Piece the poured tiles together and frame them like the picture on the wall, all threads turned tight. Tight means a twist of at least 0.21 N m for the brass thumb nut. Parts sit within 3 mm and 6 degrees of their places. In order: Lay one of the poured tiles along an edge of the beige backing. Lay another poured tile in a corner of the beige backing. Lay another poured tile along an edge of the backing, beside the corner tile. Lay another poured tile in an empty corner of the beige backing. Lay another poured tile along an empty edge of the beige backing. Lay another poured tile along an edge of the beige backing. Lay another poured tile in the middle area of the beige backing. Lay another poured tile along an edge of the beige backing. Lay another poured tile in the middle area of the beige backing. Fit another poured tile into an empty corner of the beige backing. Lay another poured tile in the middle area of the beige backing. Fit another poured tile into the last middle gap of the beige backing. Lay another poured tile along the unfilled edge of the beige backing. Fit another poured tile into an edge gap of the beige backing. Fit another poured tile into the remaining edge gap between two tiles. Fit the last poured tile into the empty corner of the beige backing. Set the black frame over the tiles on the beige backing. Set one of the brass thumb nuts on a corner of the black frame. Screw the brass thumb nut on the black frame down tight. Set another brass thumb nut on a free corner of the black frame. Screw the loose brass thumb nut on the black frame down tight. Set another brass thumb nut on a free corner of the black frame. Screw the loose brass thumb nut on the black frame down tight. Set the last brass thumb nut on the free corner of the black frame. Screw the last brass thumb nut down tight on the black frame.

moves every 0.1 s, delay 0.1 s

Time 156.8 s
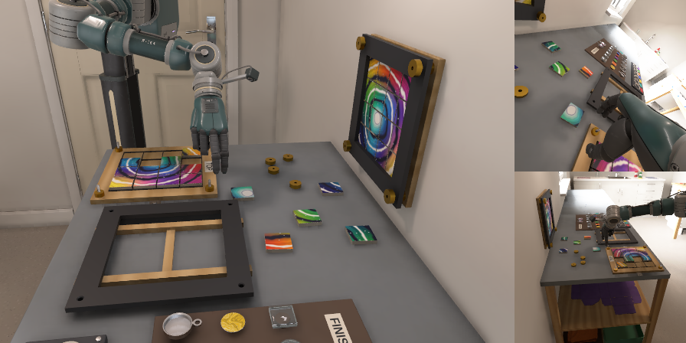C527 R484593446501600497515497401060t515509624i524584625m506584626r490540566l479539560e396527490

R534505489502500500500e542502501
R520507494502500500500
R508503498
hold
hold
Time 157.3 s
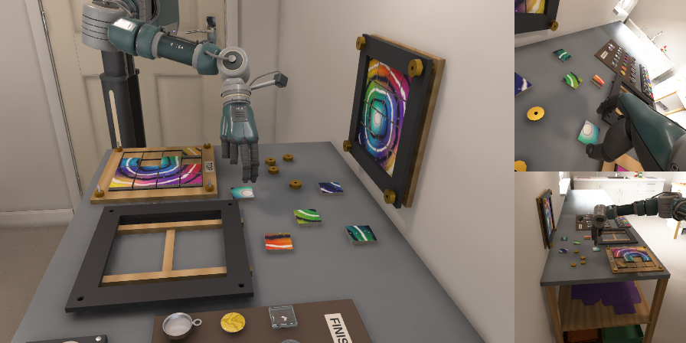C527 R497595442500600500515500401060t515509624i524584625m506584626r490540566l479539560e414528491

hold
R499500501
hold
R499506501
R500518501500499500500
